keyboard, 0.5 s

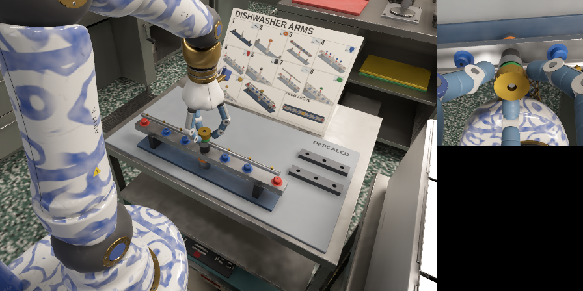R -23 460 537, 1 100 -1, 42 -1 -91, 33, tips 0 -25 147, 23 13 147, -20 12 146. Base. Camera 598, 2 68 73, 100 -3 0

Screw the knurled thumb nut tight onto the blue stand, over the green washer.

> d1 r1 w1 q61 z8 middle -2 0 1
